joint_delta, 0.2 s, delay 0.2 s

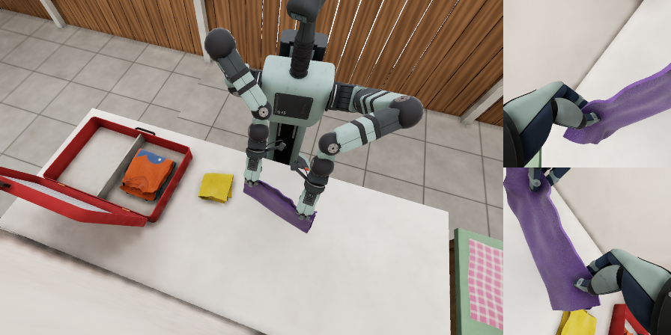R joints 157 9 42 129 41 -1 20, 441 -86 207, 0 1 -100, 100 -5 0, 2, tips 14 29 105, 18 45 106, 3 43 107, -10 38 102. L joints 134 24 58 109 54 2 -16, 525 88 209, 0 0 -100, -99 17 0, 3, tips 12 -27 106, 14 -43 105, 5 -42 107, -11 -40 103. Torso joints 687. Base. Camera 859 -13 1082, -47 -10 -87, -20 98 0

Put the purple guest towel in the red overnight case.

R520491546507555455569498t501524490i498485494m501491495r500500500 L508511505482479467436497t503474490i502512495m500509495r500501500 B500500500
